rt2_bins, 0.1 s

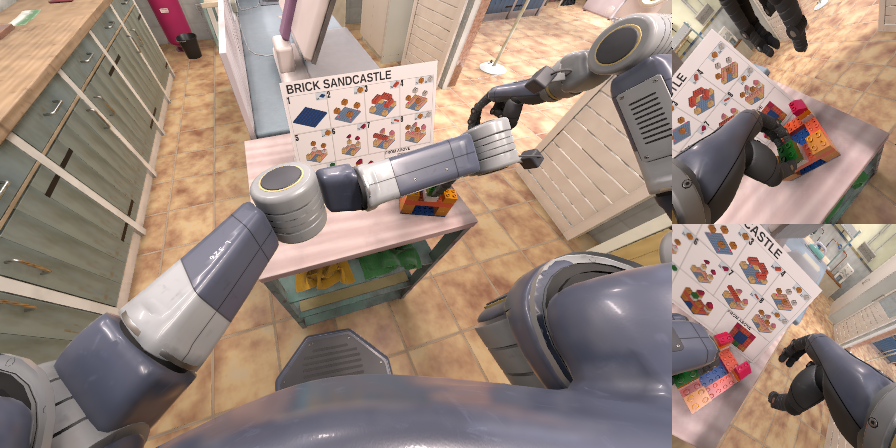R 509 -442 1051, 1 0 -100, 98 20 1, 49, tips 15 15 124, 24 78 125, 6 79 125, -10 40 66, -21 39 60. L 443 -326 958, 0 0 -100, -97 25 0, 25, tips 15 -26 124, 24 -66 125, 6 -67 125, -10 -43 56, -22 -41 51. Base. Camera 102 -15 1389, 53 -9 -84, -17 -99 0

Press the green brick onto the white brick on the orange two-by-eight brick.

0 128 128 128 128 128 128 127 128 128 128 128 128 128 128 128 128 128 128 128 128 128 128 127 128 128 128 128 128 227 128 128 128 128 128 128 128 128 128 128 128 128 128 128 128 128 128 128
